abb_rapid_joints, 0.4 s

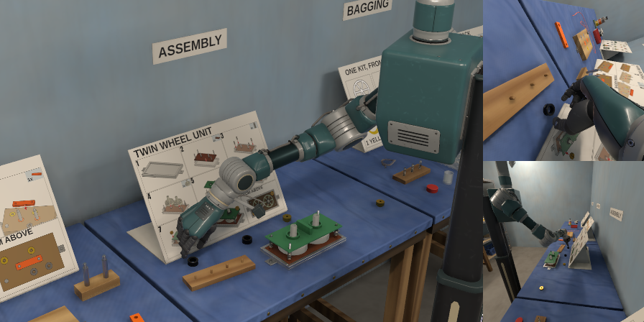R joints 41 9 -74 74 34 -41 -21, 525 166 47, 36 -7 -93, 18 98 0, 23, tips 15 20 124, 15 74 126, 7 43 74, -10 40 66, -21 39 60. Torso joints 843. Base. Camera -258 1300 980, 44 -78 -45, -87 -50 1
MoveAbsJ [41.1,8.6,-73.8,74.2,34.1,-41.2,-21.3], vmax, fine, tool0;
g_MoveTo 23.4;
Set_thumb [15.0,20.3,124.5];
Set_index [15.2,74.0,125.6];
Set_middle [6.7,43.5,73.8];
Set_ring [-9.7,40.2,65.6];
Set_little [-21.4,38.6,59.6];
Set_torso [842.9];
Set_base [0.0,0.0,0.0];

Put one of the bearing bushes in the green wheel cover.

MoveAbsJ [40.8,8.3,-74.0,72.6,34.4,-39.9,-22.1], vmax, fine, tool0;
g_MoveTo 23.7;
Set_thumb [15.2,21.1,124.5];
Set_index [15.0,74.0,125.7];
Set_middle [6.7,43.5,73.9];
Set_ring [-9.8,40.2,65.5];
Set_little [-21.1,38.6,59.6];
Set_base [-0.1,0.1,0.0];
